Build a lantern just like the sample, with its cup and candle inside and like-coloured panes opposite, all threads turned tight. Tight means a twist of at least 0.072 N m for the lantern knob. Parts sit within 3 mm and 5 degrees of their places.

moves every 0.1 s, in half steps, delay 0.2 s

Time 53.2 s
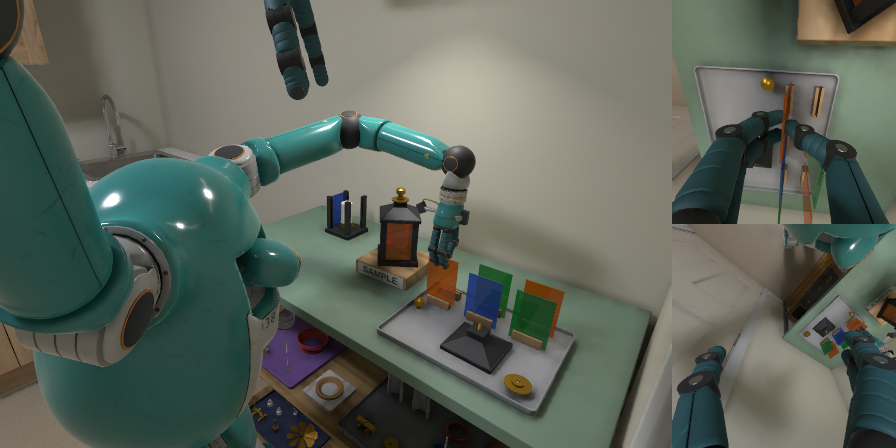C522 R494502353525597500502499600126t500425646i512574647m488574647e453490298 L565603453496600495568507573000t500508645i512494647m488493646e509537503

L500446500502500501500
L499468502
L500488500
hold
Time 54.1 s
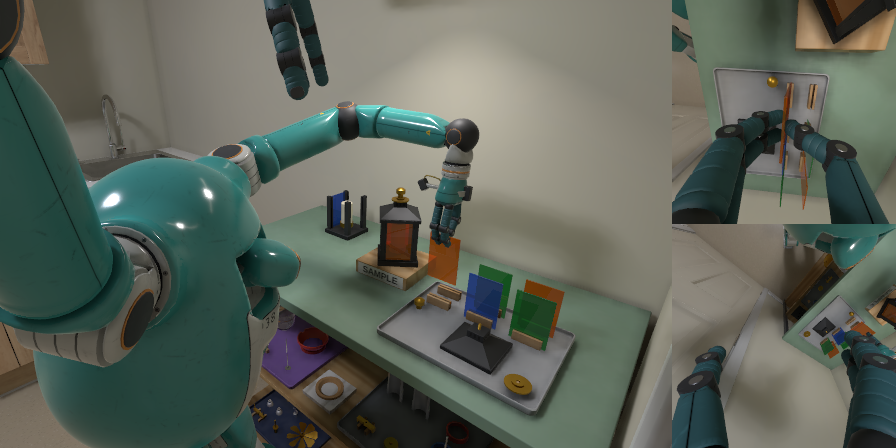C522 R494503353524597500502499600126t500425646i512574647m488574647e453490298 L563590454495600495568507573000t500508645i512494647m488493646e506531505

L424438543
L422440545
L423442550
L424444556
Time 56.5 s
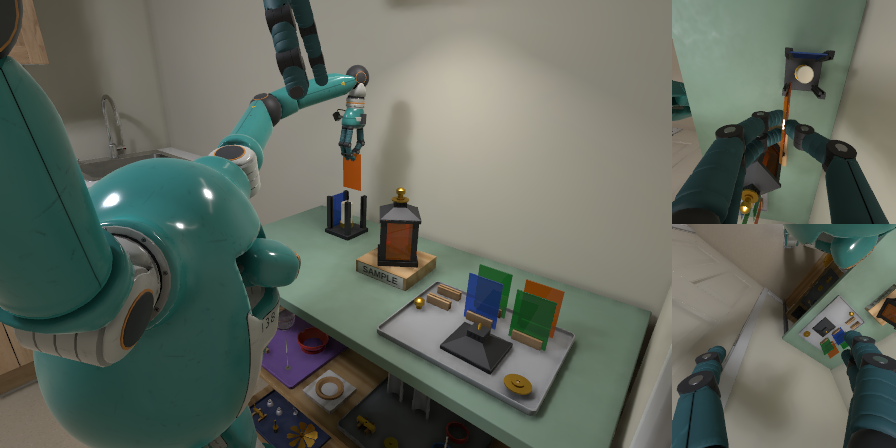C522 R494502353525597500502499600126t500425646i512574647m488574647e453490298 L515568563495600494568508573000t500508645i512494647m488493646e456530533

L517518557
L511514538
L509508519
hold
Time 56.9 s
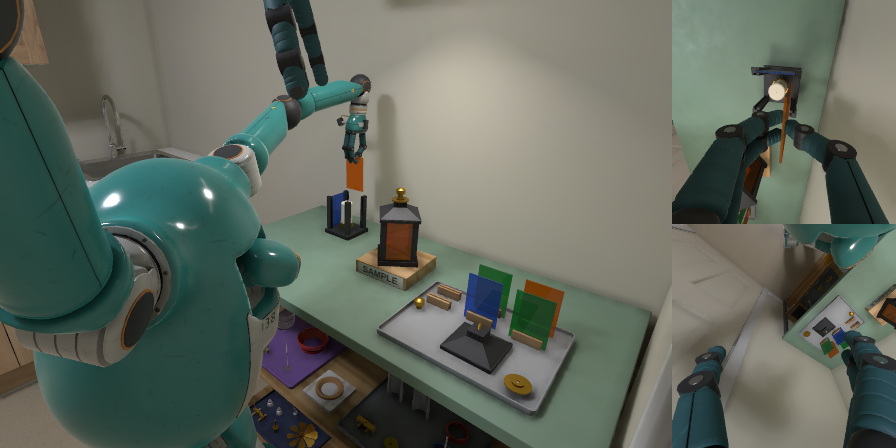C522 R494502353525597500502499600126t500425646i512574647m488574647e453490298 L518574578495600494568508573000t500508645i512494647m488493646e469531531

hold
hold
hold
hold
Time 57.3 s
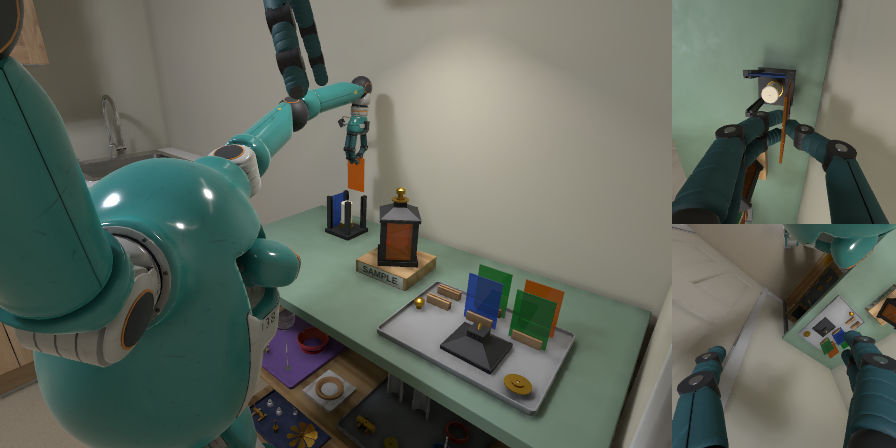C522 R494502353525597500502499600126t500425646i512574647m488574647e453490298 L519575580495600495568507573000t500508645i512494647m488493646e470531530

hold
L500506500499498502500
L500514500496498505500
L500518500
L502516501
L499514502
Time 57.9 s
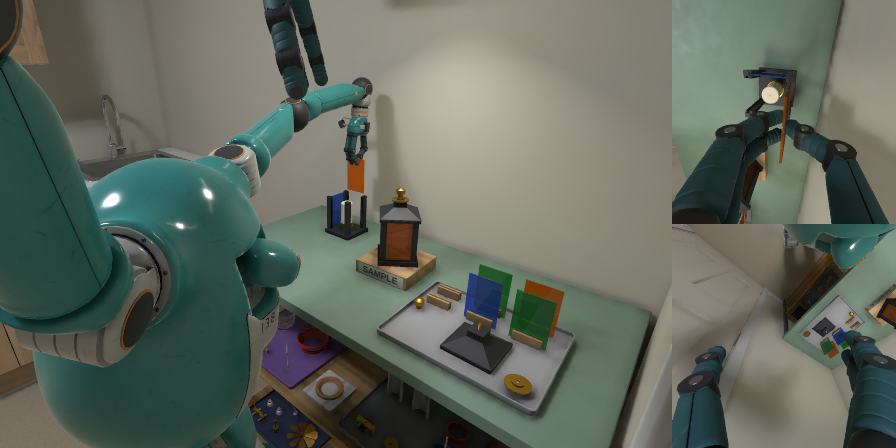C522 R493502353525597500502499600126t500425646i512574647m488574647e453490298 L519577579493600493567510574000t500508645i512494647m488493646e473533530

L500514500
Li500514494m500510496
hold
hold
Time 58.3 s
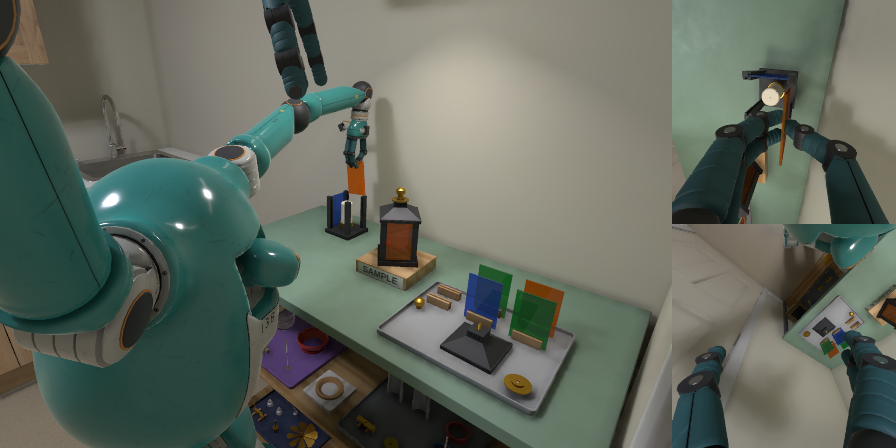C522 R493502353525597500502499600126t500425646i512574647m488574647e453490298 L518579580493600493567509574000t500508645i512493647m488493646e472533530

L504496498
L504486498
L503486500503500502500
L501488498504502505500
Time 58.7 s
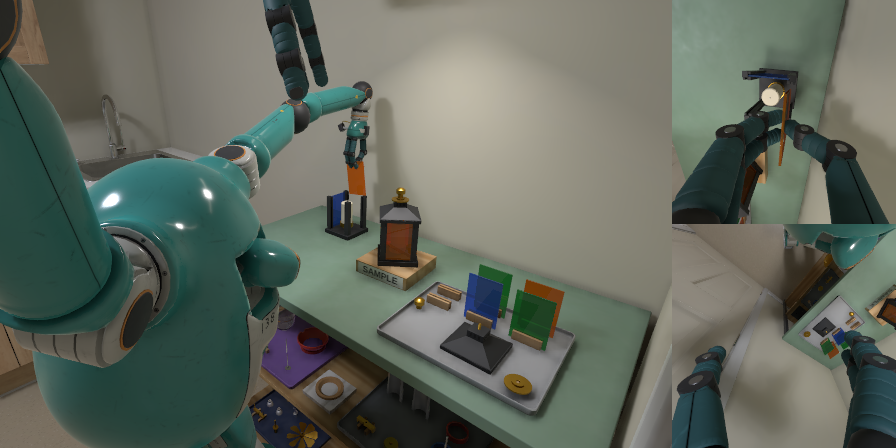C522 R494503353524597500502499600126t500425646i512574647m488574647e453490298 L519578580493600493567510574000t500508645i512494647m488493646e472533530

L500492500505502506500
L502494501507502508500
L500496500505500506500
L501498498504500505500
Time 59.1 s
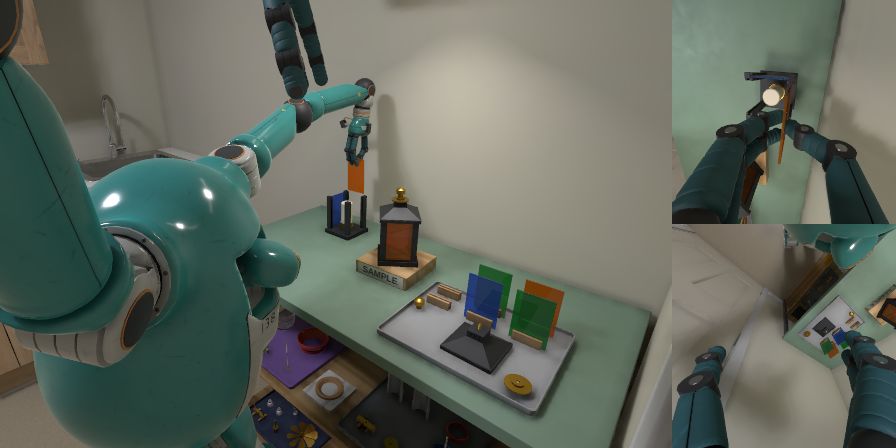C522 R493502353525597500502499600126t500425646i512574647m488574647e453490298 L519576580490599497567510573000t500508645i512494647m488492646e474532529

hold
hold
hold
hold
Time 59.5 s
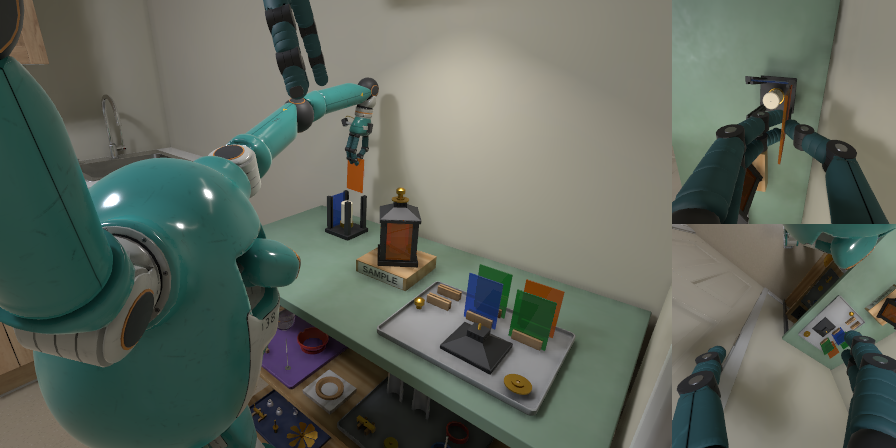C522 R494502353525597500502499600126t500425646i512574647m488574647e453490298 L519575580486599499567510574000t500508645i512494647m488492646e474532529

hold
Lt500486493i500515493m500512495
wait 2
L500502500498500499500
L500504500498498499500
L498504499497498498500
L498504499498498496500
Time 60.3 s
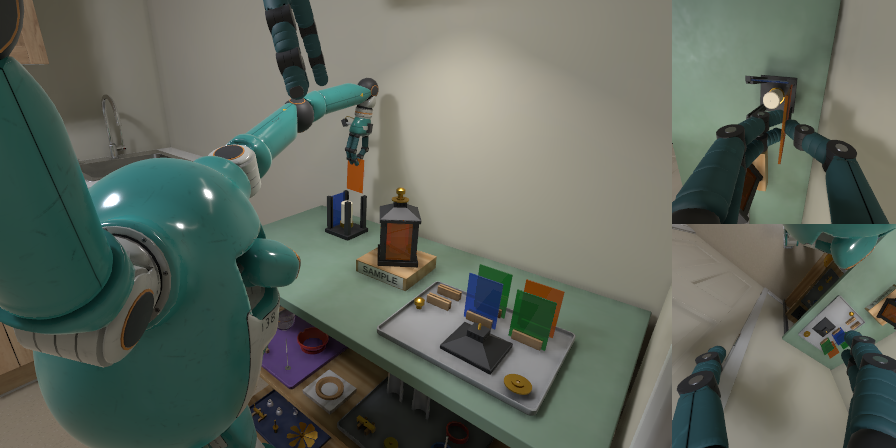C522 R494502353525597500502499600126t500425646i512574647m488574647e453490298 L519576580487599498567510574000t500508645i512494647m488493647e475532529

L500504500500496497500
L500502500498498499500
hold
L500500500
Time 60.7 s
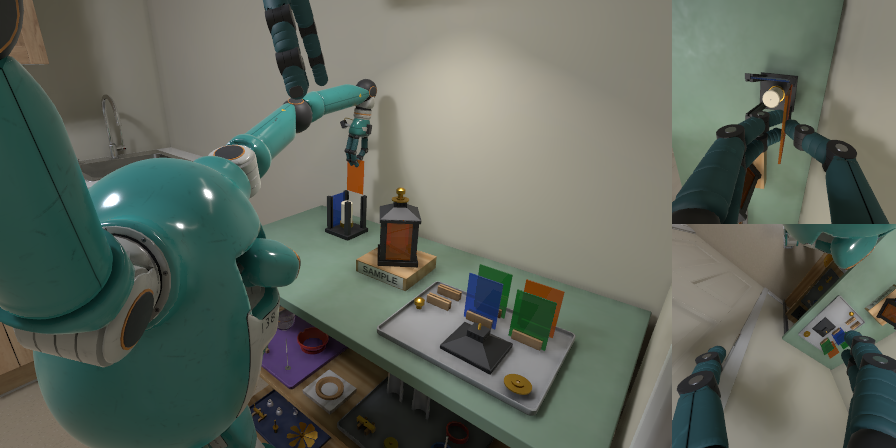C522 R493502353525597500502499600126t500425646i512574647m488574647e453490298 L519577579489599497566510575000t500508645i512494647m488493647e474532529

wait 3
L500504500500498500500
L497506500
L497508500500498500500
L500508500
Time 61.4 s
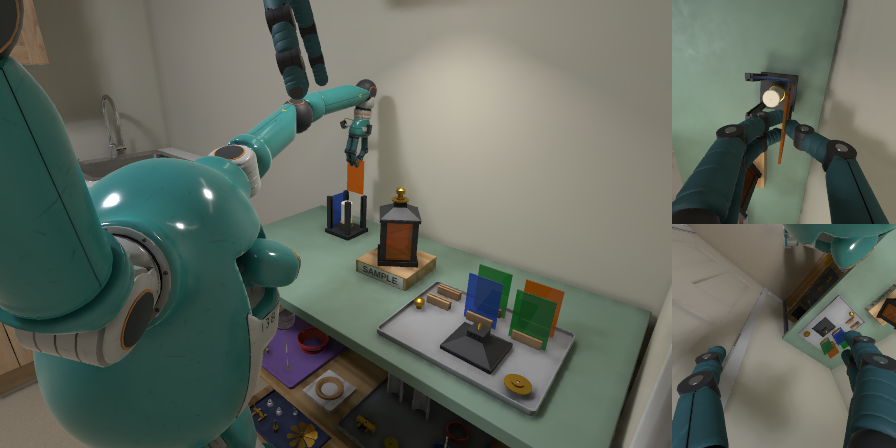C522 R494502353525597500502499600126t500425646i512574647m488574647e453490298 L519577579489599496565510575000t500508645i512494647m488493647e473533530

L500508500
L500508500
L500506500
hold
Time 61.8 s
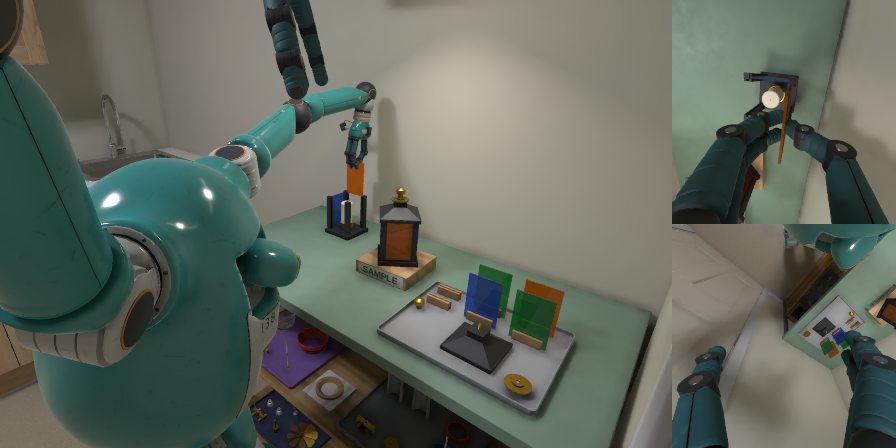C522 R494502353525597500502499600126t500425646i512574647m488574647e453490298 L519579580489599496565510576000t500508645i512494647m488493647e472533530

hold
hold
L500524500
L500552500
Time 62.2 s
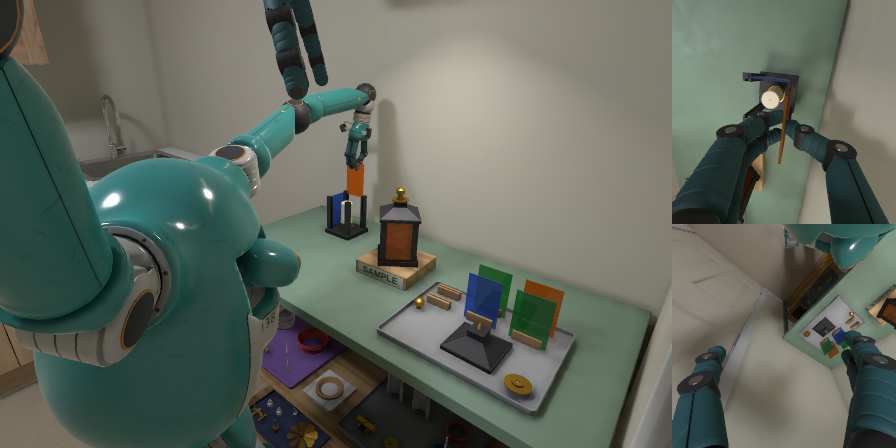C522 R494502353525597500502499600126t500425646i512574647m488574647e453490298 L519580579489599496565510576000t500508645i512494647m488493647e472533530

L500572500
L498580499498500499500
L497578500
L500570500
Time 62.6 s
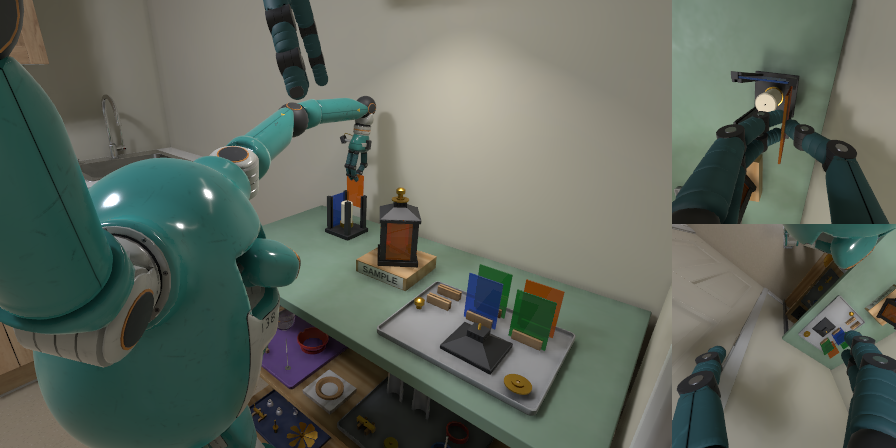C522 R494503353525597500502499600126t500425646i512574647m488574647e453490298 L519594579489599496565511576000t500508645i512494647m488493647e469537532

L501552498
L500534500
L500524500
L498518499
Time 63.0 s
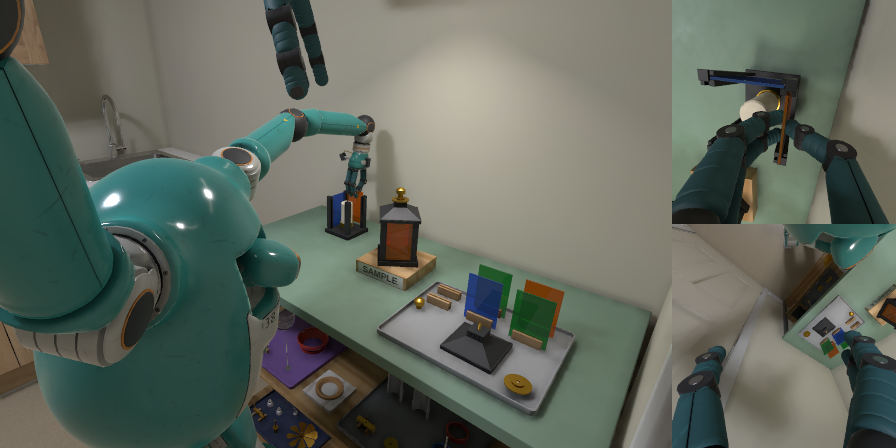C522 R494502353525597500502499600126t500425646i512574647m488574647e453490298 L519606580489599496565511576000t500508645i512494647m488493647e469540533

hold
L500504500500502500500
L500506500
hold
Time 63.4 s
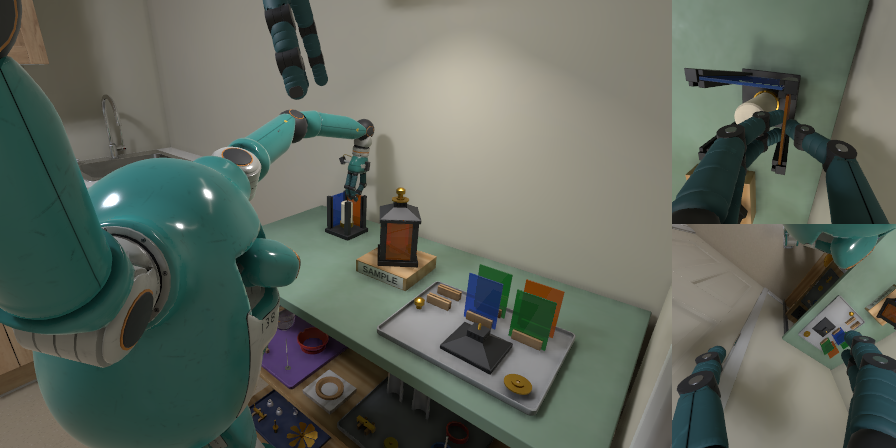C522 R494503353525597500502499600126t500425646i512574647m488574647e453490298 L519608579490599496565510575000t500508645i512494647m488493646e469540533

L500504500500500500500t500489496i500511495m500509496
Lt500496499i500504499m500503499
L500502500t500501500i500499500m500499500
Lt500502500i500498500m500498500
L500502500t500503500i500497500m500497500
Lt500504500i500496500m500496500
L500492500t500512500i500487500m500489500
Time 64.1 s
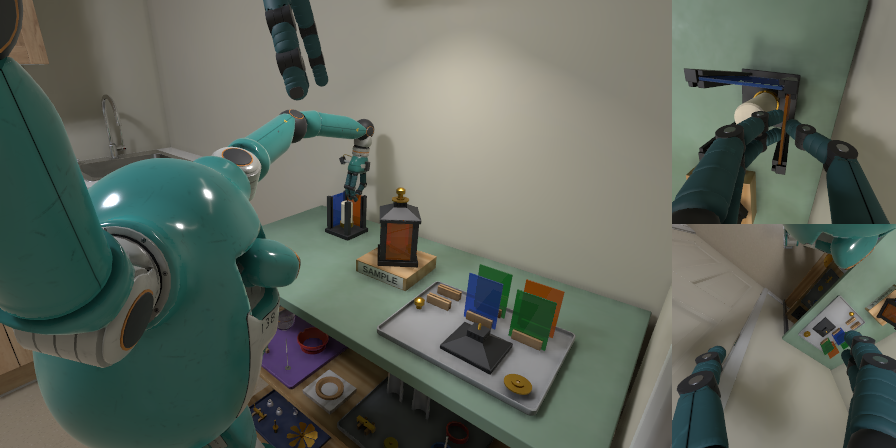C522 R494503353524597500502499600126t500425646i512574647m488574647e453490298 L519608579490599496565510575002t500510646i512492647m488491647e469540533

L500470500t500512500i500486500m500488500
L504446495
L527436473
L555438449
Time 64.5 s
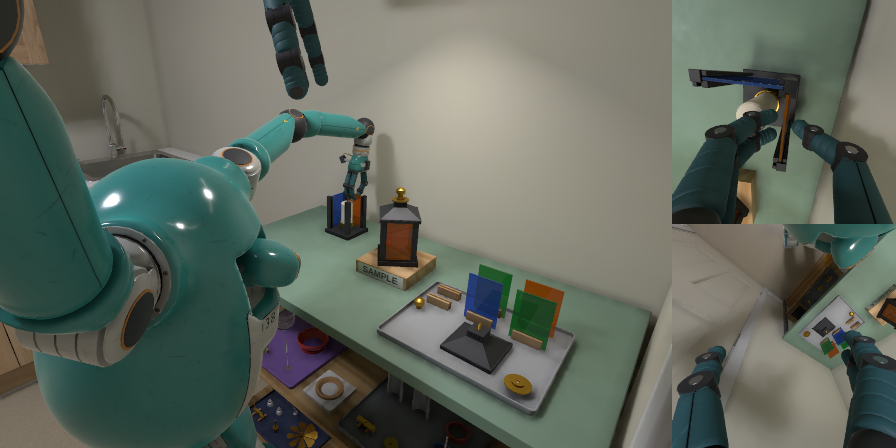C522 R494502353525597500502499600126t500425646i512574647m488574647e453490298 L519604579490599496565510575024t500522646i512480647m488481647e468539533

L571448433
L575458429500500500500
L575464426i500500499
L571466423500500497500e541482478
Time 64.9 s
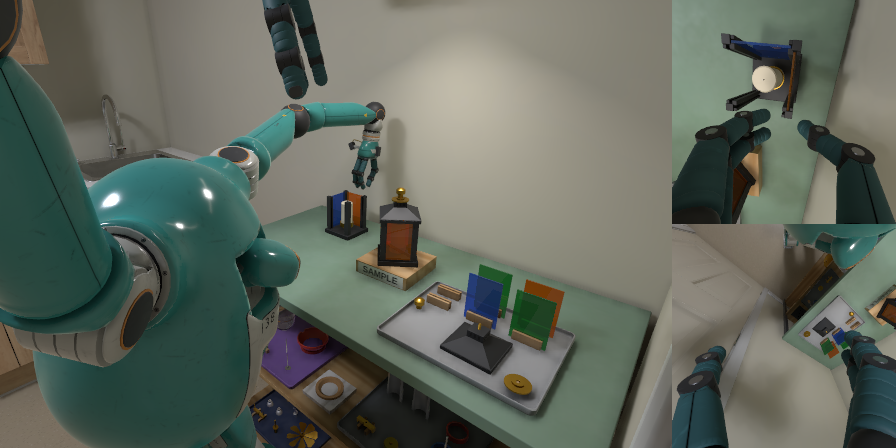C522 R494503353525597500502499600126t500425646i512574647m488574647e453490298 L531591568490599496565510575030t500524646i512477647m488478647e475536530

L571468421
L569472417
L566476414
L564480413498502499500
